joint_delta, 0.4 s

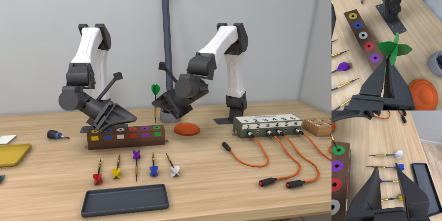R joints -9 -10 135 37 33 76, 321 -173 924, 29 80 -52, 87 0 48, 33. L joints 46 17 99 49 39 104, 220 -92 939, -45 -66 -61, -80 60 -6, 4. Camera 1058 -167 1213, -93 13 -34, 14 99 -1

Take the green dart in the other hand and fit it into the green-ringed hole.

L500501513491508521496
